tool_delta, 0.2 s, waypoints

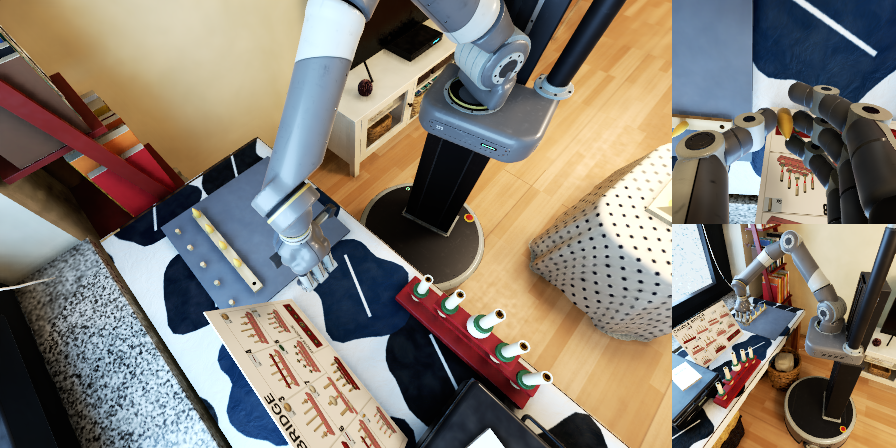R -95 668 267, -1 100 -1, 72 0 -70, 13, tips 0 -19 176, 30 13 178, 0 18 179, -30 13 178. Base. Camera 831, -4 87 50, 100 4 0

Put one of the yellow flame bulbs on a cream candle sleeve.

R537547484499501464487t500503500i500500500m500497499r500500500 B500500500
